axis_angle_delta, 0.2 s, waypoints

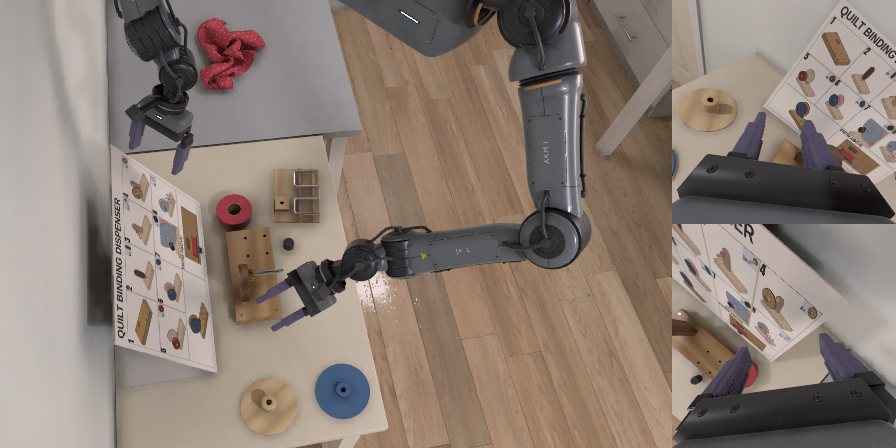R 428 -260 232, 42 -2 -91, 19 -98 11, 94. L 505 128 153, 77 -40 -49, -28 -91 30, 50. Base. Camera 836 432 1299, -43 -25 -87, -63 77 9

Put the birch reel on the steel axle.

right position: 0.0 0.0 0.0
left position: 2.7 2.5 -0.6; rotation: 0.53 0.75 0.39 9.7
base: 0.0 0.0 0.0
